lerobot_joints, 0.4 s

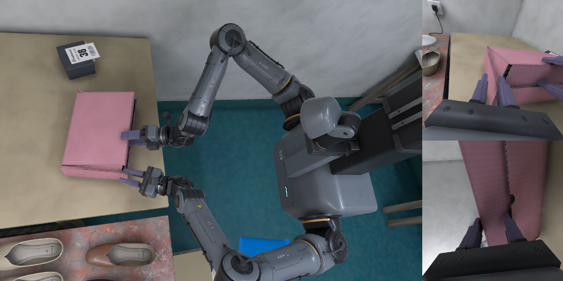R joints 112 30 -122 112 -56 -51 81, 627 -153 153, 88 -6 -47, -47 4 -88, 47. L joints 109 14 -131 104 -13 -54 -39, 633 -25 128, 89 -31 -33, -33 -94 1, 24. Torso joints 298. Base. Camera 625 241 1173, -27 -35 -90, -96 6 26
{"right_j1.pos": 112.5, "right_j2.pos": 29.5, "right_j3.pos": -121.8, "right_j4.pos": 112.4, "right_j5.pos": -55.7, "right_j6.pos": -50.7, "right_j7.pos": 80.7, "right_grip.pos": 50, "left_j1.pos": 108.6, "left_j2.pos": 13.9, "left_j3.pos": -130.9, "left_j4.pos": 104.3, "left_j5.pos": -13.3, "left_j6.pos": -54.0, "left_j7.pos": -39.2, "left_grip.pos": 25, "t1.pos": 298.4, "forward.pos": 0.0, "left.pos": 0.0, "turn_left.pos": 0.0}

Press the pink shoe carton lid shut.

{"right_j1.pos": 113.9, "right_j2.pos": 30.2, "right_j3.pos": -117.8, "right_j4.pos": 109.3, "right_j5.pos": -60.8, "right_j6.pos": -32.7, "right_j7.pos": 79.7, "right_grip.pos": 49, "left_j1.pos": 111.1, "left_j2.pos": 26.6, "left_j3.pos": -125.8, "left_j4.pos": 114.7, "left_j5.pos": -15.7, "left_j6.pos": -49.3, "left_j7.pos": -47.8, "left_grip.pos": 25, "t1.pos": 297.4, "forward.pos": 0.0, "left.pos": 0.0, "turn_left.pos": 0.0}
